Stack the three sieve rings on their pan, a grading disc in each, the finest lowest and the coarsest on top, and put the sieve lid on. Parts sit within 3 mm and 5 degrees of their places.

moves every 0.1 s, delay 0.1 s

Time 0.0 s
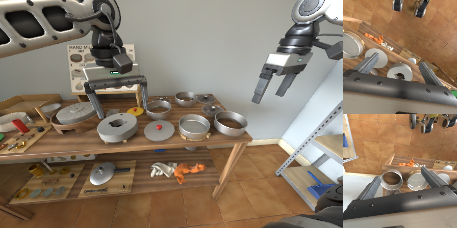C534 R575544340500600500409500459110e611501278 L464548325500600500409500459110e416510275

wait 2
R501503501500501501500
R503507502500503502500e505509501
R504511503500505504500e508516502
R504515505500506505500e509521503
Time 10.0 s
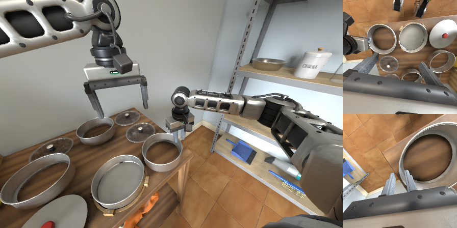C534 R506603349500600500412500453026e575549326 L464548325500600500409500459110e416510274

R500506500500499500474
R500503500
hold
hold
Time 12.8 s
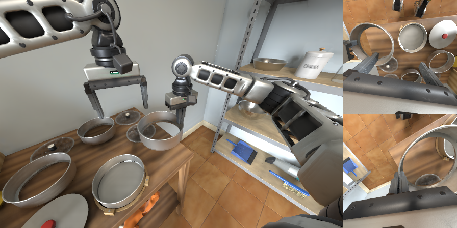C534 R506576349500600500412500453002e573539328 L464548325500600500409500459110e416510275

L499500500 B500500541
R499499500 B500500550
R499499499 L499500499 B500500557
B500500564
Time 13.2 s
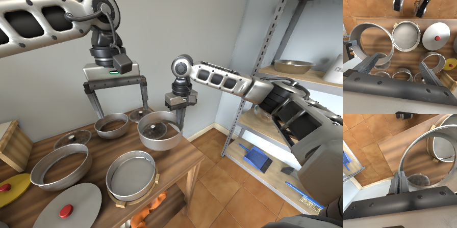C534 R506576349500600500412500452002e573539328 L464548325500600500409500459110e416510274

R499500500 B500500570
B500500574
B500500577
B500500578
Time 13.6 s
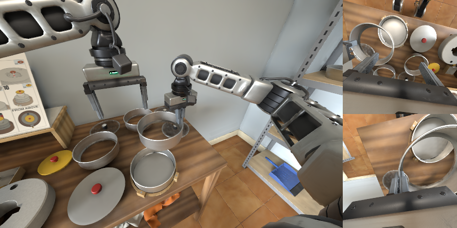C534 R506576349500600500412500452002e573539328 L464548325500600500409500459110e416510274

B500500578
B500500576
B500500573
B500500569
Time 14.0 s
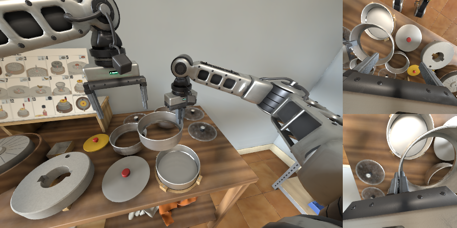C534 R506576349500600500412500452002e573539328 L464548325500600500409500459110e416510274

B500500563
B500500556
B500500547
B500500538
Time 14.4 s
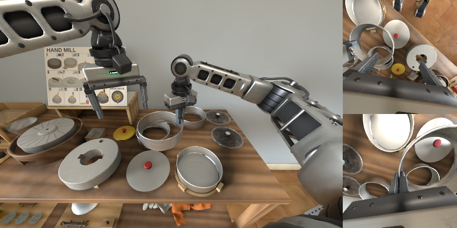C534 R506576349500600500412500452002e573539328 L464548325500600500409500459110e416510274

B500500528
R501499500 L501500500 B500500518
B500500508
R501500500
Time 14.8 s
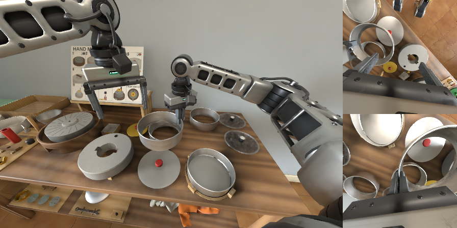C534 R506576349500600500412500452002e573539328 L464548325500600500409500459110e416510274

R501500500 L501500500
hold
hold
R510503495
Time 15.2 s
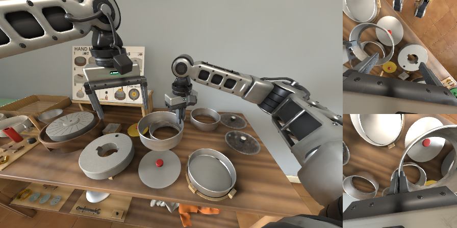C534 R506576349500600500412500452002e573539328 L464548325500600500409500459110e416510275

R522507489
R533510484500499501500
R539512481
R542513480499499500500
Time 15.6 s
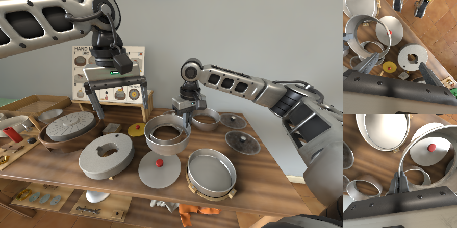C534 R515579345500600501413500451002e583540324 L464548325500600500409500459110e416510274

R543513480
R542513480499499500500
R542513480500498500500
R541513480
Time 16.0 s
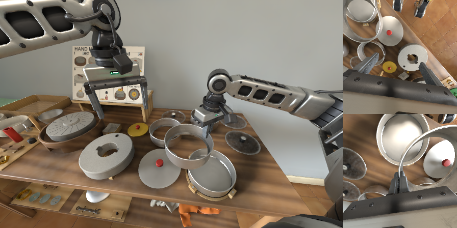C534 R534585337500600500413500450002e601540311 L464548325500600500409500459110e416510275

R538513482
R530510486
R520507490499499500500
R511505494
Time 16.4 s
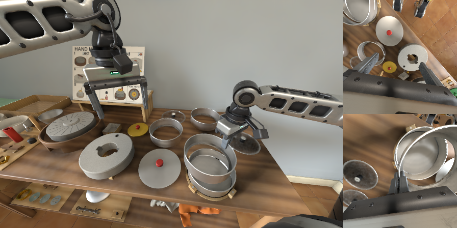C534 R550591329500600501414500449002e613537294 L464548325500600500409500459110e416510275

R506504497
R503502499
hold
hold
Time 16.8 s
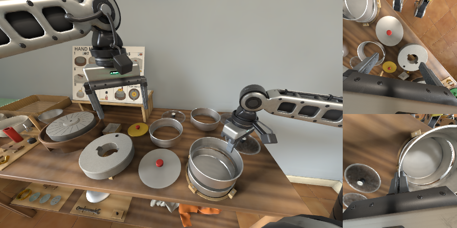C534 R554592327500600500415500448002e615536290 L464548325500600500409500459110e416510275

R500504500 L501510509503501501460
R500509500 L503522519506502502460
R500510500 L504532527508503503460
R500509500 L504537532510503504460
